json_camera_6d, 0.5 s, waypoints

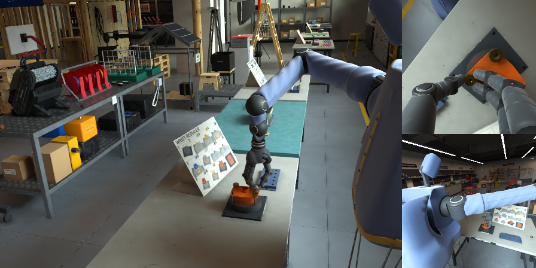R 253 221 1639, 4 94 33, -92 17 -36, 15, tips 0 -19 176, 15 18 177, -15 18 177. Base. Camera 871, -5 -94 -33
{"arm": {"position": [0.253, 0.221, 1.639], "rotation": [0.394, 0.290, -0.872, -0.918, 0.170, -0.358], "gripper": 0.015, "thumb": [0.000, -0.019, 0.176], "index": [0.015, 0.018, 0.177], "middle": [-0.015, 0.018, 0.177]}, "base": [0.000, 0.000, 0.000]}

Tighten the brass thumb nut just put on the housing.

{"arm": {"position": [0.251, 0.221, 1.637], "rotation": [-0.319, 0.331, -0.888, -0.947, -0.071, 0.314], "gripper": 0.000, "thumb": [0.000, -0.016, 0.175], "index": [0.015, 0.016, 0.177], "middle": [-0.015, 0.016, 0.177]}, "base": [0.000, 0.000, 0.000]}
